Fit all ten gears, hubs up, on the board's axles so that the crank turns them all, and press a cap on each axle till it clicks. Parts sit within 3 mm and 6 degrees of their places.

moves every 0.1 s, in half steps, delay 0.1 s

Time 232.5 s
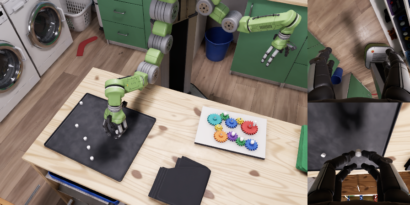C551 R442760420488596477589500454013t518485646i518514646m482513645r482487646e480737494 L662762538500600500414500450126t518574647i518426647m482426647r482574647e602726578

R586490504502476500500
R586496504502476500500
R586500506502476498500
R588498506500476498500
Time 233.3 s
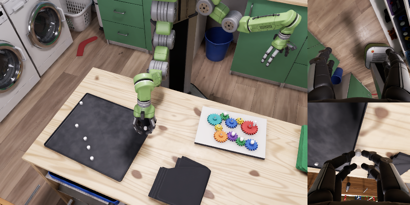C551 R477758422495597474599501486013t518485646i518514646m482513645r482487646e494740500 L662762538500600500414500450126t518574647i518426647m482426647r482574647e602726578

R584498506502476498500
R584498506502476498500
R584500508500476500500
R584498506500476500500
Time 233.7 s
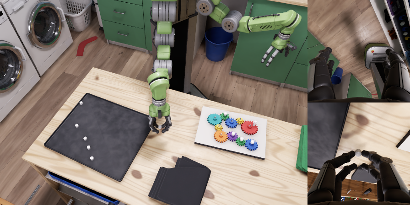C551 R495758423500597475600500503013t518485646i518514646m482513645r482487646e500740502 L662762538500600500414500450126t518574647i518426647m482426647r482574647e602726578

R584498506500476498500
R586498506500476498500
R586500508500476498500
R584500508500476498500
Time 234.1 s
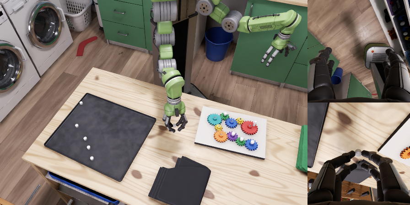C551 R513758424504597475598501520013t518485646i518514646m482513645r482487646e505740503 L662762538500600500414500450126t518574647i518426647m482426647r482574647e602726578

R584498506500476498500
R584498506500476500500
R584498506500476500500
R584498508500476498500
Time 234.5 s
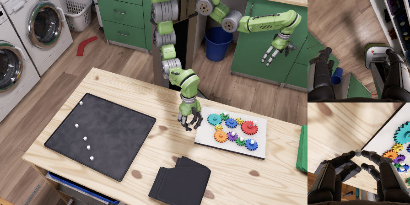C551 R531758425508597476593501536013t518485646i518514646m482513645r482487646e511740502 L662762538500600500414500450126t518574647i518426647m482426647r482574647e602726578

R584498508500476498500
R584500508500476498500
R584498506500476498500
R583498509500476498500
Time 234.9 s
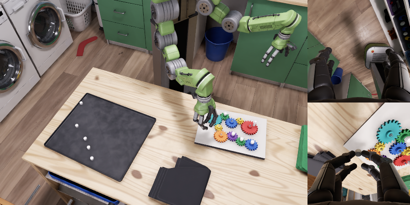C551 R549758426513597478586500552013t518485646i518514646m482513645r482487646e517739501 L662762538500600500414500450126t518574647i518426647m482426647r482574647e602726578

R584498508500476500500
R584498508500476500500i501497499
R584496508500476498500i501497499
R583496509500476498500i501497499
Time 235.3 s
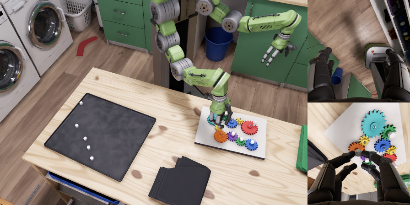C551 R567758427516597481576500565013t518485646i518514646m482513645r482487646e524737498 L662762538500600500414500450126t518574647i518426647m482426647r482574647e602726578

R583498509500476498500i501497499
R583500509500476498500i501497499
R583500509500476498500i501497499
R583502509500476498500i501497499
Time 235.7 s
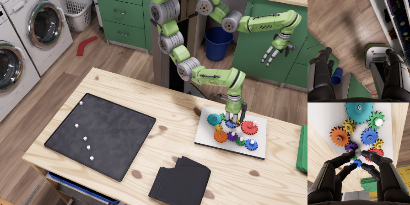C551 R584758429519597484563500577013t518485646i518514646m482513645r482487646e533734495 L662762538500600500414500450126t518574647i518426647m482426647r482574647e602726579

R583506509498476498500i502497499
R580512507498476498500i502497499
R568522507500480498500i502497499
R550528506500486498500i502497499
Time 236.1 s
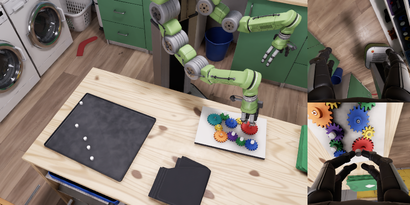C551 R602760430522597488549500587013t518485646i518514646m482513645r482487646e541730492 L662762538500600500414500450126t518574647i518426647m482426647r482574647e602726579

R527528504500492498500i502497499
R510520500i502497499
R500512500i502497499
Ri502497499
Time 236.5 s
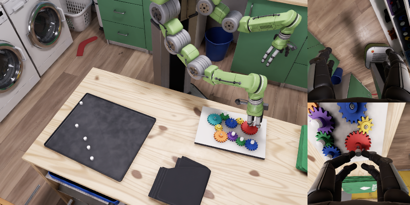C551 R608765431523597489545500590013t518485646i518514646m482513645r482487646e545730492 L662762538500600500414500450126t518574647i518426647m482426647r482574647e602726579

Ri502497499e495492505
Ri502497499
Ri502497499
Ri502497499
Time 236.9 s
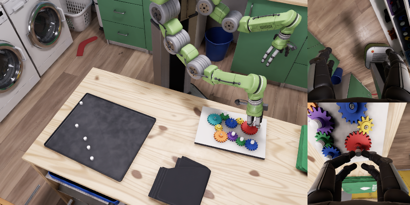C551 R608766431523597489545500589013t518485646i518514646m482513645r482487646e544729492 L662762538500600500414500450126t518574647i518426647m482426647r482574647e602726579

Ri502497499
Ri502497499
Ri502497499
Ri502497499
R496498501i502497499
Ri502497499
R496500501i502497499
Ri502497499
Ri502497499
Ri502497499
R498500502i502497499
R498504502i502497499
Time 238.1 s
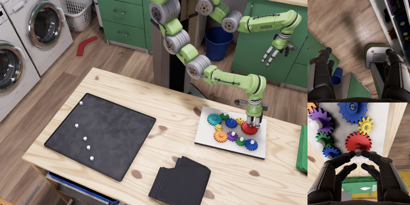C551 R607766431523597489545500589013t518485646i518514646m482513645r482487646e544730492 L662762538500600500414500450126t518574647i518426647m482426647r482574647e602726579

R498510502i502497499
R498514502i502497499
R498512500i502497499
R498508500i502497499
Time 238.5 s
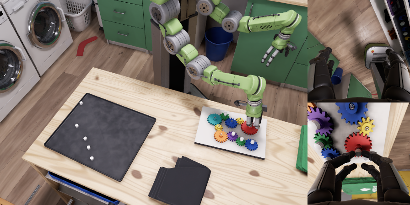C551 R607768431523597489545500589013t518485646i518514646m482513645r482487646e544730493 L662762538500600500414500450126t518574647i518426647m482426647r482574647e602726579

R498504500i502497499
Ri502497499
Ri502497499
Ri502497499
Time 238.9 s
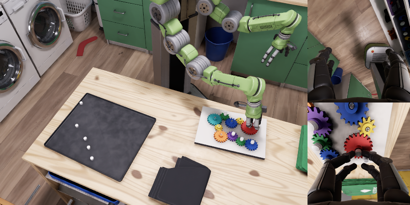C551 R607770431523597489545500589013t518485646i518514646m482513645r482487646e544731493 L662762538500600500414500450126t518574647i518426647m482426647r482574647e602726579

Ri502497499
Rt500501500i501498500
Rt501500500i500499500
Rt500499500i500501500m500501500r500499500
Rt500498500i500502500m500502500r500498500
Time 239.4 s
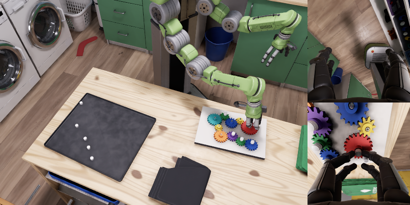C551 R607770431523597489545500589014t519485646i518514647m482513645r482487646e544731493 L662762538500600500414500450126t518574647i518426647m482426647r482574647e602726579

Rt500498500i500503500m500503500r500497500
Rt500498500i500504500r500496500
Rm500503501r500496500
Rt500499500
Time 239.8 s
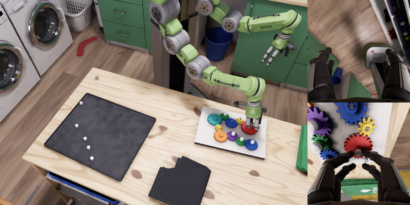C551 R607769431523597489545500589020t518482647i518518647m482516645r482484646e544731493 L662762538500600500414500450126t518574647i518426647m482426647r482574647e602726579

R498496500
R498488500
R498482500t500502500i500498499m500499500r500501500
R498482500t500505498i500492497m500494498r500506498
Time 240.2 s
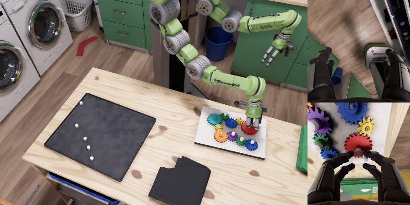C551 R607768431523597489545500589021t518481647i518519647m482518646r482482646e544730493 L662762538500600500414500450126t518574647i518426647m482426647r482574647e602726579

R498486500t500502500i500498500m500499500r500501500
Rt500504501i500497501m500497501r500503501
Ri500498501m500498501
R498504502t500505500i500496500m500496500r500503500
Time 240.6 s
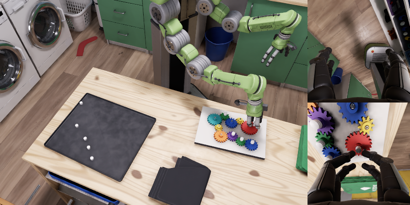C551 R607766430523597489545500589013t518486647i518515646m482515646r482485646e544729492 L662762538500600500414500450126t518574647i518426647m482426647r482574647e602726579

R498510502t500506500i500495500m500495500r500505500
R496516503t500505500i500496500m500496500r500505500
R496518501t500505500i500495500m500496500r500504500
R496522503t500499500i500501500m500495500r500505500
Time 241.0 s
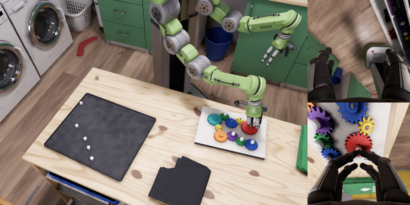C551 R607768430523597489545500589003t518492647i518511647m482510646r482490647e544730493 L662762538500600500414500450126t518574647i518426647m482426647r482574647e602726579

R498524502t500499500m500495500r500505500
Rt500501500i500499500m500498500r500503500
Rt500507498i500491497m500493496r500507496
hold
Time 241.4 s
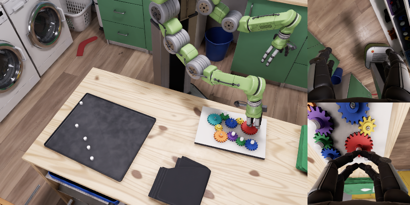C551 R607768430523597488545500589002t518493646i518511646m482506647r482493647e544730492 L662762538500600500414500450126t518574647i518426647m482426647r482574647e602726578

Ri500490497
R497512505t500503499i500495499m500497499r500503499
R497494505t500499500i500499500m500500501r500500501
R497478505t500499500i500501500m500501501r500499501
R494464503t500498500i500502500m500502500r500498500
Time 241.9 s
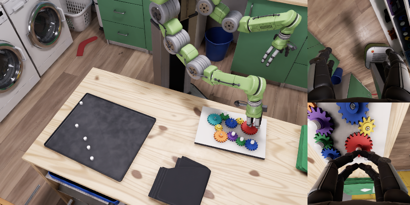C551 R607768430522597489545500589003t518492646i518510646m482507647r482492647e544730492 L662762538500600500414500450126t518574647i518426647m482426647r482574647e602726578

R475458498498504498500t500495500i500506500m500506500r500494500
R444462493498512498500t500490500i500511500m500512500r500489500
R417470487500518498500i500508500
R398482484500524498500i500504500
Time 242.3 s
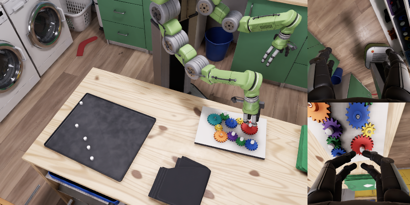C551 R600760430523596487549500587018t518484646i518518646m482515647r482485647e542730492 L662762538500600500414500450126t518574647i518426647m482426647r482574647e602726579

R388492482500526498500i500499500
R386496482500526500500
R386498482500528500500
R386500482500528500500
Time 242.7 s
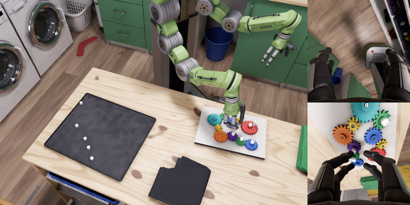C551 R578758426522596482564500577021t518481646i518519646m482519647r482481647e531735495 L662762538500600500414500450126t518574647i518426647m482426647r482574647e602726579

R384500483500528500500
R383498481498526500500
R383500481498526500500
R386500482498528500500e455502511 Le502502500
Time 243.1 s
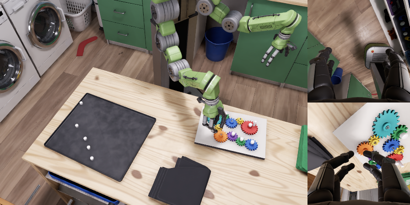C551 R554758422519595477577500563021t518481646i518519646m482519647r482481647e520738497 L662762538500600500414500450126t518574647i518426647m482426647r482574647e602726578

R386498484498528500500
R386498484498526500500
R386500484498526500500
R386500484498528500500
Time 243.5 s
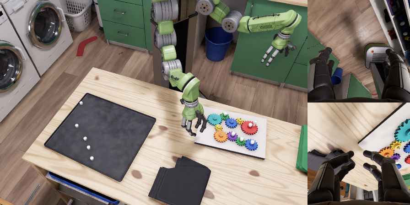C551 R531758418515595473588500547021t518481646i518519646m482519647r482481647e511739499 L662762538500600500414500450126t518574647i518426647m482426647r482574647e602726578

R388500484498528500500
R388498484498526500500
R386498484498526500500
R386498484498526500500
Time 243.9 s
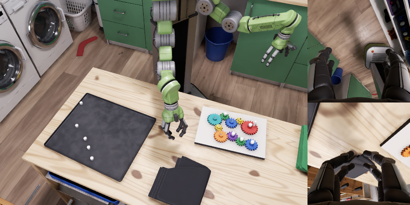C551 R507758414510595469595499530021t518481646i518519646m482519647r482481647e504740499 L662762538500600500414500450126t518574647i518426647m482426647r482574647e602726578

R388498486498528500500
R388498486496528503500
R388498486496526503500
R388498486496526501500
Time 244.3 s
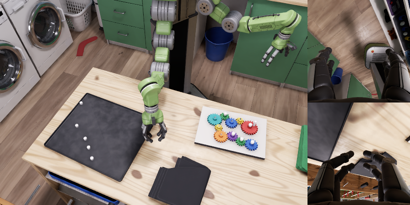C551 R484758411504594466599500511021t518481646i518519646m482519647r482481647e496739497 L662762538500600500414500450126t518574647i518426647m482426647r482574647e602726578

R388498486498528500500
R388498486498528502500
R388496486496526503500
R389498488496526503500
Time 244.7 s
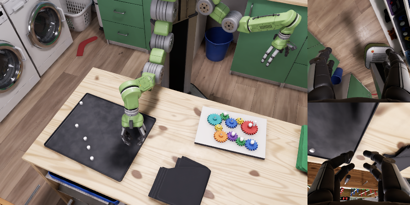C551 R460758407497594465600500492021t518481646i518519646m482519647r482481647e487737493 L662762538500600500414500450126t518574647i518426647m482426647r482574647e602726578

R389498488496528501500
R388496486496528503500
R388498486496526503500
R391502488496526503500
